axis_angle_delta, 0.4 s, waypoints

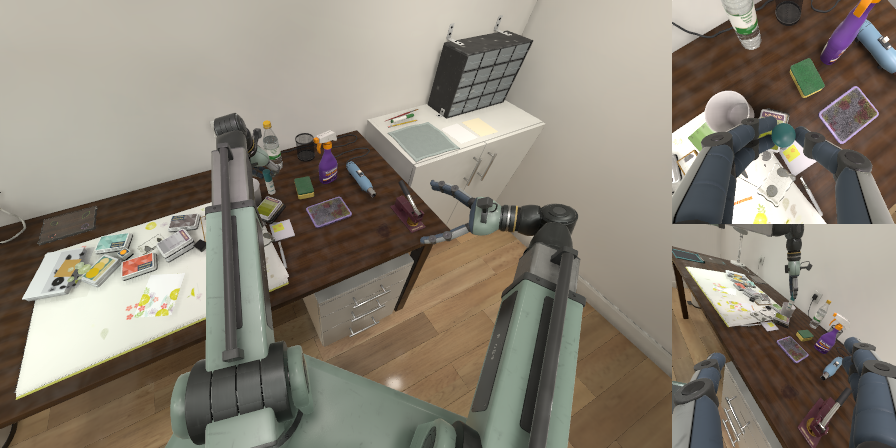R 541 -48 280, 9 94 -32, 91 5 41, 126, tips 0 -75 146, 12 74 147, -12 74 147. L 608 472 205, 42 4 -90, 11 -99 1, 18, tips 0 19 145, 12 -16 146, -12 -17 147. Camera 32 26 791, 60 21 -78, 34 -94 0

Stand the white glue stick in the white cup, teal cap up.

right position: 0.0 0.0 0.0
left position: 2.1 11.4 -0.4; rotation: 0.03 0.01 1.00 19.6; gripper: 0.3; thumb: 0.0 -0.5 -0.2; index: 0.0 0.3 -0.1; middle: 0.0 0.4 -0.1
